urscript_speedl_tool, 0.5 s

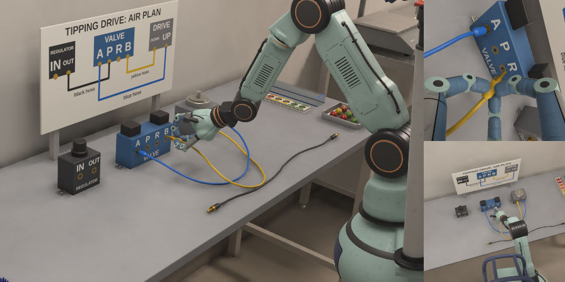R -26 831 1845, -72 61 32, 8 -38 92, 9, tips 0 -15 132, 8 4 129, -12 7 132. Base. Camera 1769, 4 41 91, 100 -9 0

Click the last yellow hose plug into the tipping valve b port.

speedl(in_tool([-0.082, 0.047, 0.052, -0.28, -0.16, 0.23]), a=5)
rq_move(255)
set_thumb([0.000, 0.000, 0.000])
set_index([0.003, 0.002, 0.005])
set_middle([-0.002, 0.001, 0.002])
set_base([0.000, 0.000, 0.000])
